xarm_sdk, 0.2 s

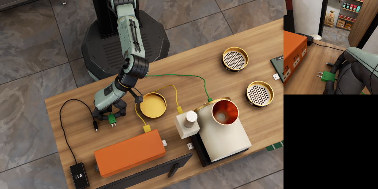R 660 -198 26, 34 -4 -94, -12 -99 0, 9, tips 23 35 128, 24 75 130, 8 52 81, -13 49 73. Base. Camera 1010 -159 1187, -33 8 -94, 30 95 -2
arm.set_servo_cartesian([660.2, -198.2, 26.0, -179.9, -20.0, -6.9])
arm.set_gripper_position(70)
arm.move_thumb(22.7, 35.1, 128.0)
arm.move_index(23.6, 74.9, 130.2)
arm.move_middle(8.4, 52.4, 81.4)
arm.move_ring(-13.3, 48.6, 73.0)
base.move(0.0, 0.0, 0.0)

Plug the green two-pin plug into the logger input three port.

arm.set_servo_cartesian([677.7, -179.4, 28.3, -180.2, -20.1, 0.0])
arm.set_gripper_position(43)
arm.move_thumb(22.2, 36.6, 127.0)
arm.move_index(24.0, 70.5, 128.1)
arm.move_middle(8.4, 52.4, 78.1)
arm.move_ring(-13.4, 49.7, 70.2)
base.move(0.1, 0.0, 0.0)
